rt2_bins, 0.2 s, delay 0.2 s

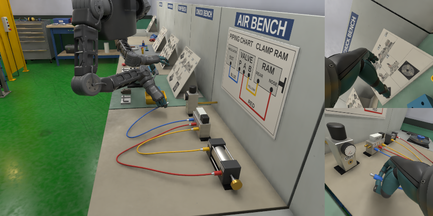R 311 -45 899, 26 27 -93, 72 -70 0, 2, tips 19 34 106, 19 57 108, 6 45 63, -11 44 56. L 171 260 1023, 25 66 -71, -75 -34 -57, 96, tips 15 12 123, 21 -106 124, 4 -106 125, -13 -107 122. Base. Camera 710 -1111 1445, -32 84 -44, 93 36 1

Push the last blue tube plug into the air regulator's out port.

0 137 135 123 127 131 104 253 128 128 128 128 126 127 128 128 128 128 128 128 128 128 128 128 128 128 0 128 128 128 128 128 128 128 128 128 128 128 128 128 128 128
